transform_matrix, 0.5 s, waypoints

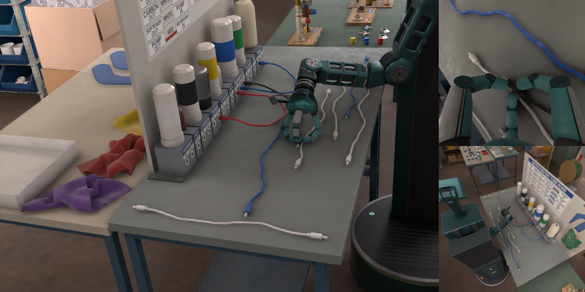R 388 -369 7, 57 0 -82, -82 0 -57, 18, tips 0 -17 136, 15 9 136, -14 8 134. Base. Camera 1779 -41 850, -80 -33 -50, -32 94 -12
matrix: 0.001 -0.819 0.573 0.388 -1.000 -0.005 -0.004 -0.369 0.006 -0.573 -0.819 0.007; gripper: 0.018; thumb: 0.000 -0.017 0.136; index: 0.015 0.009 0.136; middle: -0.014 0.008 0.134
base: 0.000 0.000 0.000

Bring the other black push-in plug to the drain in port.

matrix: 0.002 -0.820 0.572 0.388 -1.000 -0.003 -0.001 -0.369 0.003 -0.572 -0.820 0.002; gripper: 0.000; thumb: 0.000 0.000 0.125; index: -0.006 -0.004 0.118; middle: 0.005 -0.003 0.120
